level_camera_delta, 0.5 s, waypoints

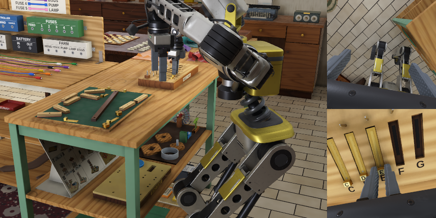R 62 554 2020, -4 100 2, 40 0 91, 13. L -13 331 1206, 0 100 0, -21 0 98, 110. Base. Camera 1371, 0 35 94, 100 -1 0

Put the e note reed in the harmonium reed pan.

R500504500500499500510 B500500500
